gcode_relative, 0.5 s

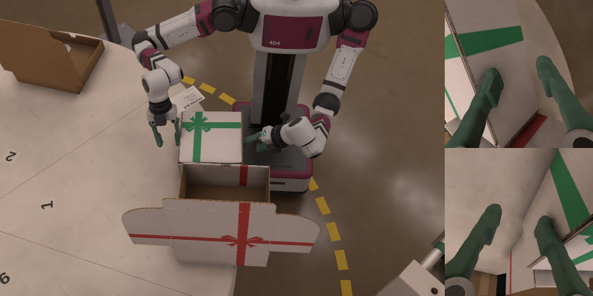R 426 -375 84, 37 14 -92, -5 99 13, 42. L 419 -105 72, -23 -60 -76, -5 79 -61, 42. Camera 1183 -148 1272, -53 -4 -85, -6 100 -1

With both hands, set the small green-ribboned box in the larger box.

T1 G91 G1 X-0.1 Y-0.2 Z49.3 A0.0 B0.0 C0.0 S44.4
T2 G91 G1 X0.2 Y-0.3 Z48.6 A0.0 B0.0 C0.0 S44.1
